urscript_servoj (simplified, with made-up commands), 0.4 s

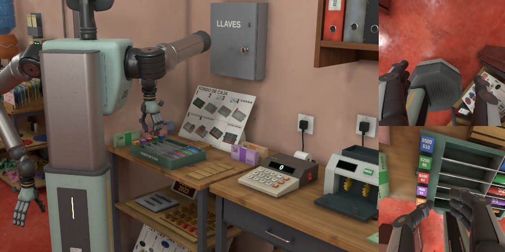R joints 103 26 -117 114 -66 2 -74, 449 -110 921, -1 -1 -100, -35 -94 1, 31, tips 0 -25 145, 23 23 146, 0 23 146, -23 24 146. L joints 33 63 -121 99 -5 -32 -88, 137 373 571, 0 0 -100, 97 -25 0, 126, tips 0 76 145, 23 -74 147, 0 -74 147, -23 -74 147. Torso joints 775. Base. Camera -1580 -731 1518, 94 20 -26, 21 -98 0
right: servoj([1.7899, 0.4569, -2.0408, 1.9918, -1.1595, 0.0404, -1.2920])
right: rq_move(193)
right: set_thumb([0.000, -0.025, 0.145])
right: set_index([0.023, 0.023, 0.146])
right: set_middle([0.000, 0.023, 0.146])
right: set_ring([-0.023, 0.024, 0.146])
left: servoj([0.5705, 1.0940, -2.1151, 1.7259, -0.0874, -0.5549, -1.5397])
left: rq_move(0)
left: set_thumb([0.000, 0.076, 0.145])
left: set_index([0.023, -0.074, 0.147])
left: set_middle([0.000, -0.074, 0.147])
left: set_ring([-0.023, -0.074, 0.147])
set_torso([0.775])
set_base([0.000, 0.000, 0.0000])

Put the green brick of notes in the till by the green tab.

right: servoj([1.7950, 0.4818, -2.0435, 2.0186, -1.1574, 0.0296, -1.2909])
right: rq_move(192)
right: set_thumb([0.000, -0.026, 0.145])
right: set_index([0.023, 0.024, 0.147])
right: set_middle([0.000, 0.024, 0.146])
left: servoj([0.5674, 1.0958, -2.1177, 1.7439, -0.0788, -0.5781, -1.5431])
set_base([0.023, 0.036, 0.0593])
